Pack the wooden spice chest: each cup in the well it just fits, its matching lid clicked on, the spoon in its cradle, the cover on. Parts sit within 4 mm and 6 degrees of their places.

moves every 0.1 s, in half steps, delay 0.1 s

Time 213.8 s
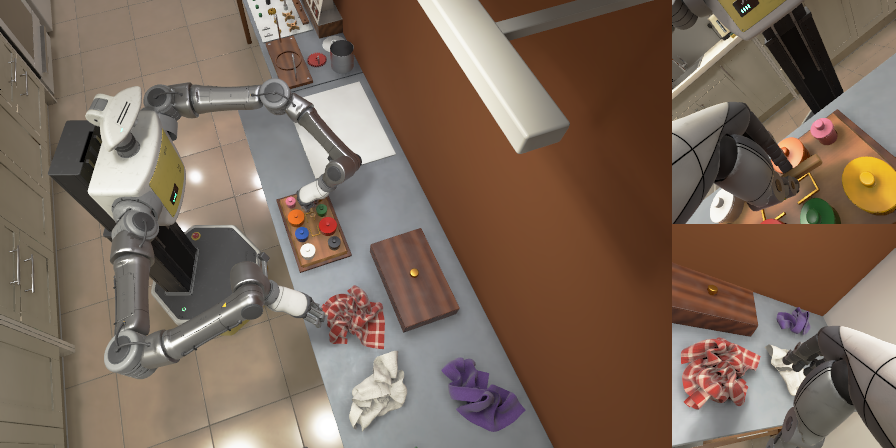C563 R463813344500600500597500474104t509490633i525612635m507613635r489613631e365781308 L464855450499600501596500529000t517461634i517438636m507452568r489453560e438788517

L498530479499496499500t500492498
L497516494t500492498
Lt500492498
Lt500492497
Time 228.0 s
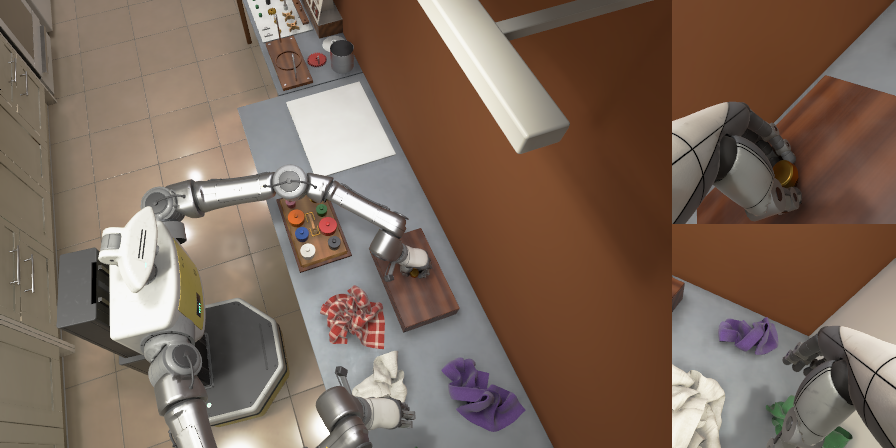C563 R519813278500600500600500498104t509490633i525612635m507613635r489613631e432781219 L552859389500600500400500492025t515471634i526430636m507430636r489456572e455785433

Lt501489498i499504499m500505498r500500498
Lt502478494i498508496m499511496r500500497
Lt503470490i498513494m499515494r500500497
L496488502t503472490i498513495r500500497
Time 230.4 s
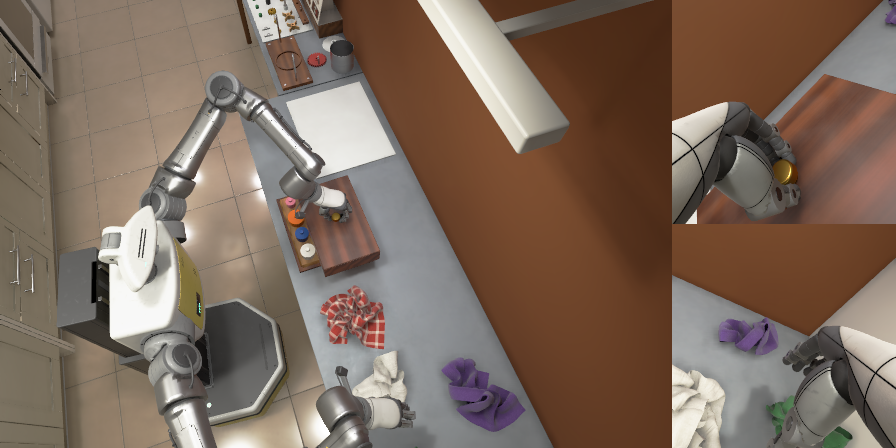C563 R519813278500600500600500498104t509490633i525612635m507613635r489613631e432781219 L485833430501600500400501492020t516468634i526433635m507432635r489454560e407749490

L411502557t500474491
L427510545t500474491
L453522528t500474491
L478524512t500474491
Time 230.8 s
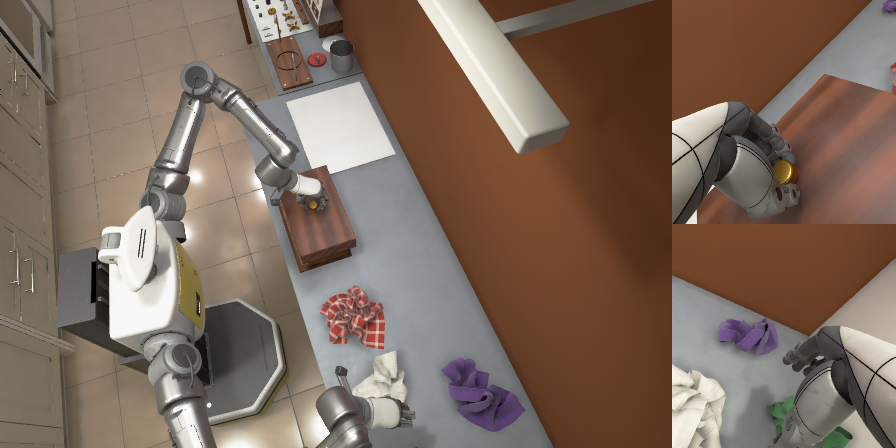C563 R519813278500600500600500498104t509490633i525612635m507613635r489613631e432781219 L467835441501600500400501492020t516468634i526433635m507432635r489454560e388751500

L493510505t500474491
Lt500474491
Lt500474491
L494496500t500474491
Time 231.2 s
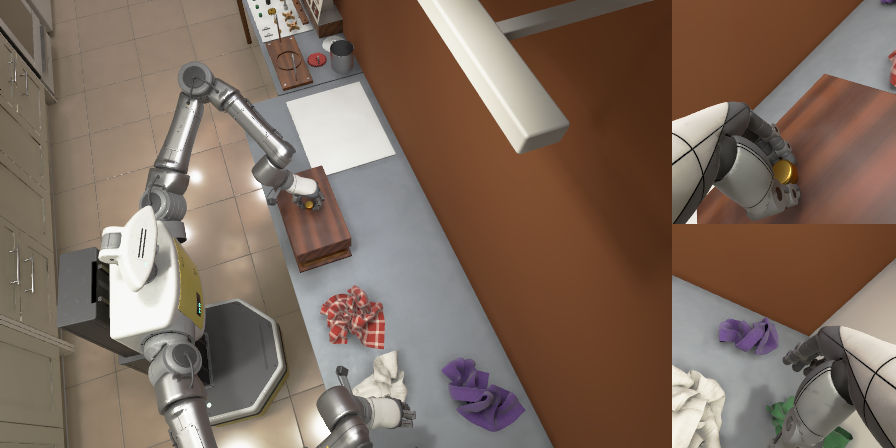C563 R519813278500600500600500498104t509490633i525612635m507613635r489613631e432781219 L465838443500600500400500492020t516468634i526433635m507432635r489454560e386753501

L496506499t500474491
L497524500500500503500t500474491
L499540501t500474491
L499550501t499474491
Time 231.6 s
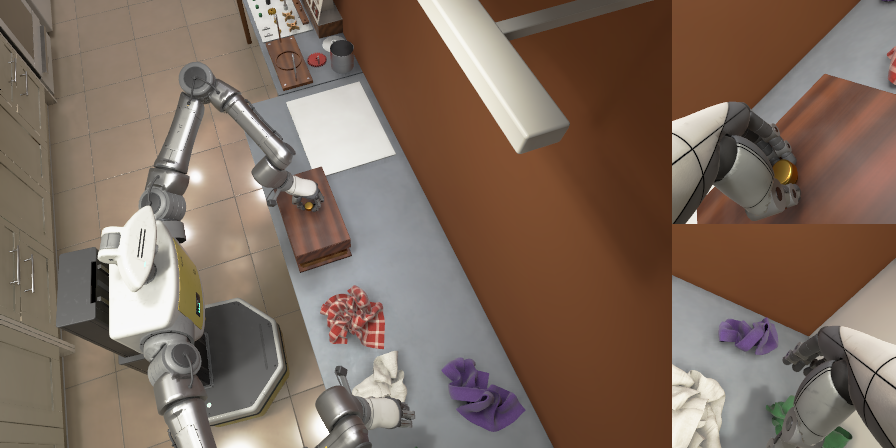C563 R519813278500600500600500498104t509490633i525612635m507613635r489613631e432781219 L464841443499600500400499493020t516468634i526433635m507432635r489454560e387754501

L496546499t499474491e528516496
L496534499t499474491
L497522500t499474491
L497516500t499474491
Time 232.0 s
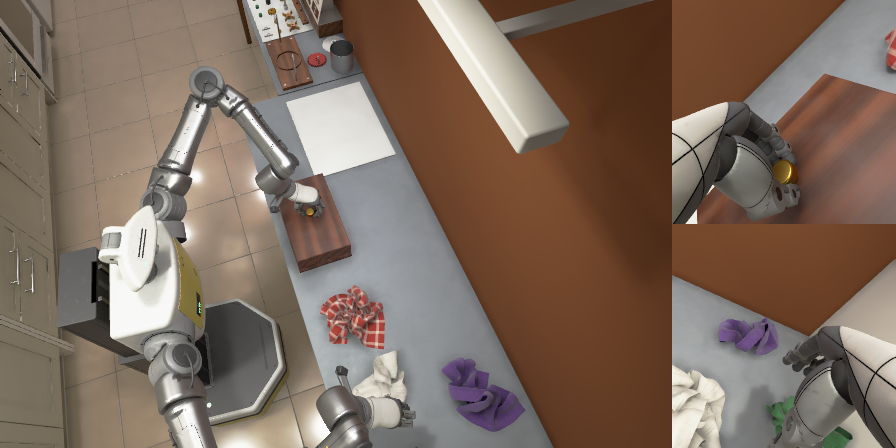C563 R519813278500600500600500498104t509490633i525612635m507613635r489613631e432781219 L464852443499600500400499492020t516468634i526433635m507432635r489454560e392758501

L497512500t499473491i498511497
L497512500t499473491
L497508500t499474490
Lt499474490
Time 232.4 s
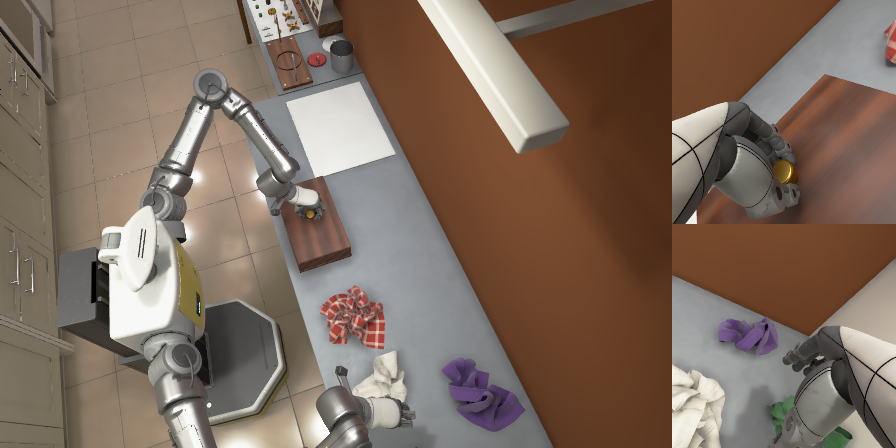C563 R519813278500600500600500498104t509490633i525612635m507613635r489613631e432781219 L464856443499600500400499492020t516468634i526433635m507432635r489454560e394760501

Lt499473490
Lt499474490
Lt498474490
L497502500t499486496i499506498m500507497
Lt500499500i500500501m500501500
L496502502500498500500t500501500i500499500m500499500
Li500499500m500499500
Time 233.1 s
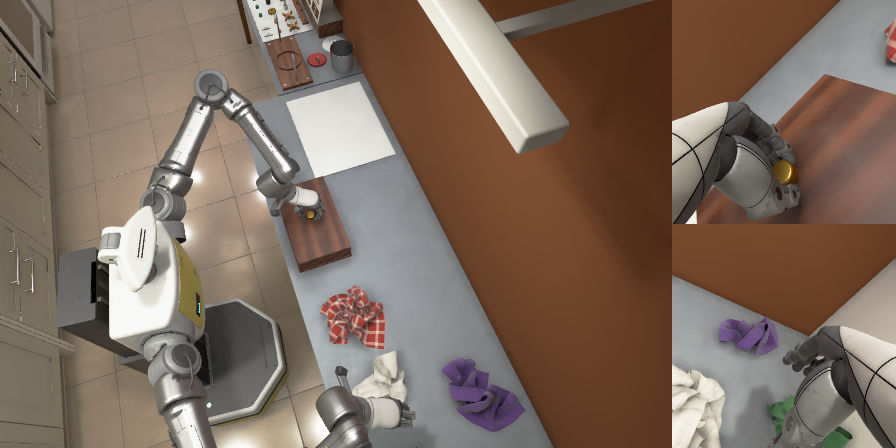C563 R519813278500600500600500498104t509490633i525612635m507613635r489613631e432781219 L464856443499600500400499492022t515470634i526432635m507431635r489454560e395760501

Li500498500m500499500
Lt500501500m500499500
Lt499505500i500494500m500494500r500500501
Lt499508500i500489500m500490500r500502505
L499502501t499509500i500488500m500490500r500501506
Lt499508500i500490500m500492500r500501506
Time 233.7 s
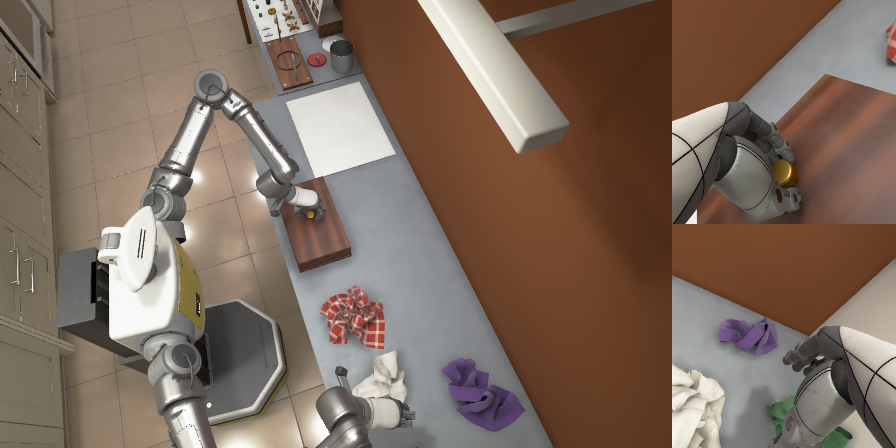C563 R519813278500600500600500498104t509490633i525612635m507613635r489613631e432781219 L464856442499600500400499492030t515473634i526427635m507426635r489454561e395760501

L499492501i500493500r500501506
L497472500500502500500t500499501i500497501m500498501r500501506
L494448500t501494500i500501500m500501500r500501504
L486428498t501484498i499507500m500507499r500500499
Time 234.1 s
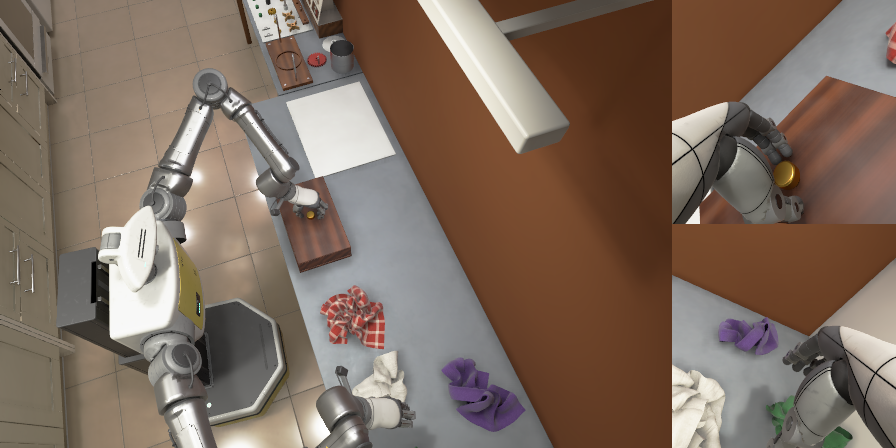C563 R519813278500600500600500498104t509490633i525612635m507613635r489613631e432781219 L464853443499600500400499492047t514480634i526417635m507418635r489456570e393759501

L473420494t500498500i500502500m500502500r500501500e456464501
L460424491t499500500
L459440492t499506501i501500500m500500501r500500502
L466458493m500501500
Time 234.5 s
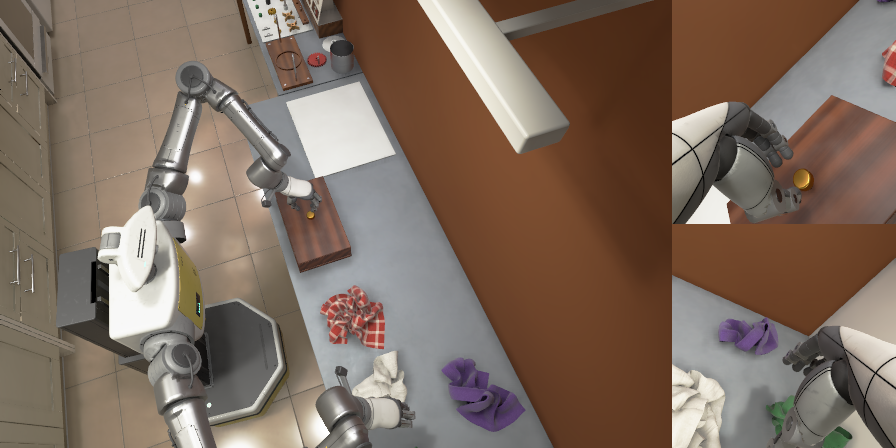C563 R519813278500600500600500498104t509490633i525612635m507613635r489613631e432781219 L459837441500600500400500492036t515473634i525421635m507421635r489457571e383752502

L479474497t500502500i500502500
hold
L497496500
hold
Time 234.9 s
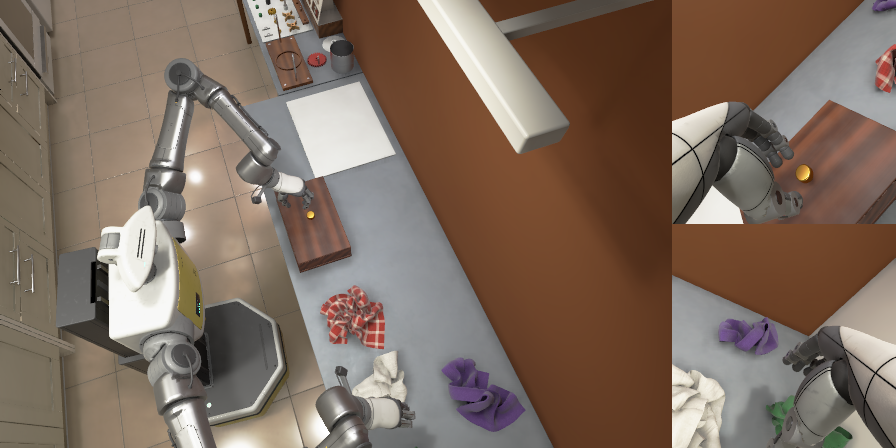C563 R519813278500600500600500498104t509490633i525612635m507613635r489613631e432781219 L455831440500600500400500492038t514476634i526422635m507422635r489456572e378751502

hold
hold
hold
hold
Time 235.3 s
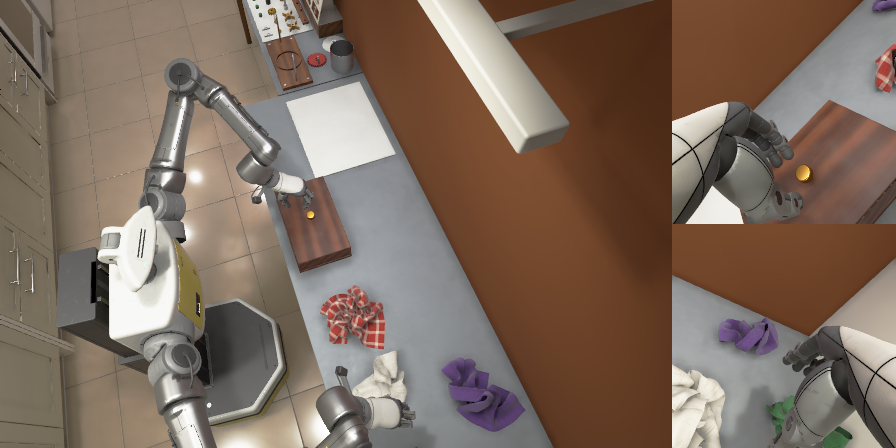C563 R519813278500600500600500498104t509490633i525612635m507613635r489613631e432781219 L455831440499600500400499492038t514476634i526422635m507422635r489456572e378751502

hold
hold
hold
hold
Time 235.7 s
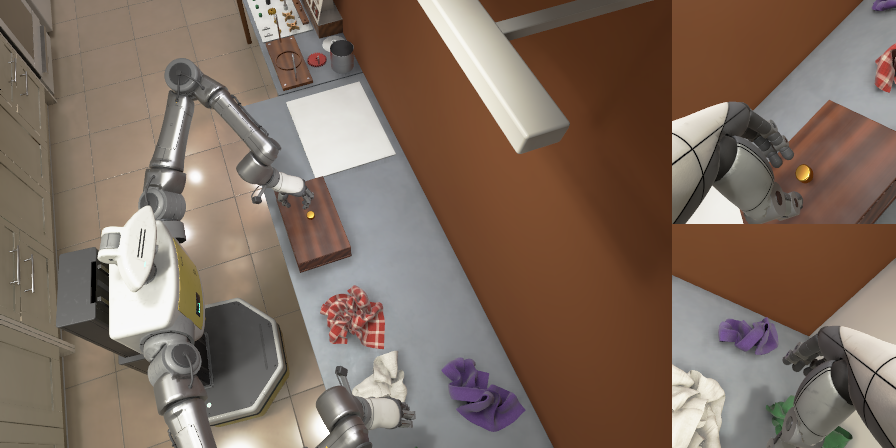C563 R519813278500600500600500498104t509490633i525612635m507613635r489613631e432781219 L455831440499600500400499492038t514476634i526422635m507422635r489456572e378751502

done
